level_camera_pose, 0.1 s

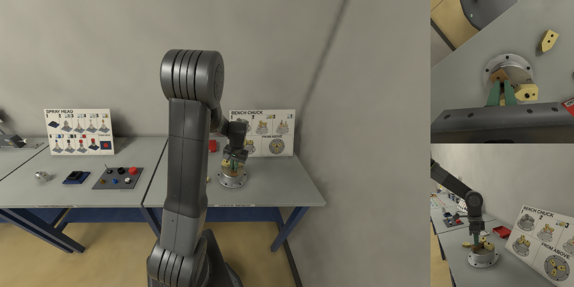R 95 571 523, 0 100 0, -89 0 47, 8. Base. Camera 1543, 0 62 78, 100 0 0
R524643381500600500411500547008 B500500500

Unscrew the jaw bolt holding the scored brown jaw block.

R524643381500600500400500498000
